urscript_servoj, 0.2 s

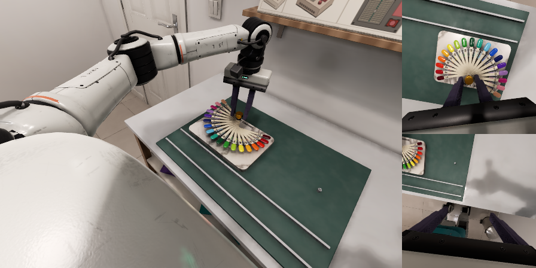R joints 117 42 -79 117 -58 105 -99, 326 -152 301, 0 0 -100, 0 -100 0, 128. L joints 84 39 -79 68 -97 95 -134, 575 291 98, 0 0 -100, -29 96 0, 34. Torso joints 392. Base. Camera 128 55 502, 50 48 -72, 69 -73 0
servoj([2.0367, 0.7276, -1.3767, 2.0381, -1.0143, 1.8381, -1.7192]) # right
rq_move(0) # right
servoj([1.4661, 0.6731, -1.3816, 1.1954, -1.6956, 1.6526, -2.3368]) # left
rq_move(186) # left
set_torso([0.392])
set_base([0.000, 0.000, 0.0000])

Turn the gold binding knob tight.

servoj([1.4569, 0.6696, -1.3644, 1.1892, -1.7041, 1.6622, -1.8276]) # left
set_base([0.000, 0.000, 0.0001])
